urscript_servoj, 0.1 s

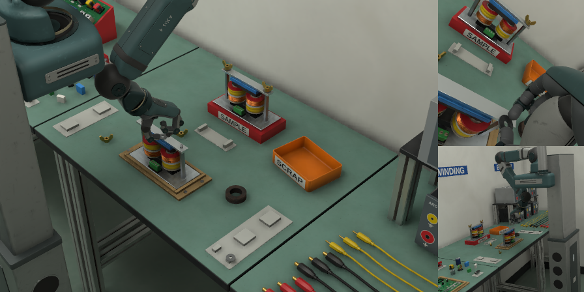R joints 13 81 142 -80 0, 296 -37 143, 0 0 -100, 98 -21 0, 6, tips 18 31 107, 18 60 109, 6 45 65. Torso joints 935. Base. Camera -419 -1095 1136, 50 60 -62, 76 -65 -1
servoj([0.2196, 1.4116, 2.4849, -1.3980, -0.0062])
rq_move(238)
set_thumb([0.018, 0.031, 0.107])
set_index([0.018, 0.060, 0.109])
set_middle([0.006, 0.045, 0.065])
set_torso([0.935])
set_base([0.000, 0.000, 0.0000])

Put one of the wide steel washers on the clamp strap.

servoj([0.0752, 1.4056, 2.4742, -1.3831, 0.0012])
rq_move(247)
set_thumb([0.017, 0.032, 0.106])
set_index([0.019, 0.057, 0.107])
set_middle([0.006, 0.044, 0.066])
set_base([0.000, 0.000, 0.0003])
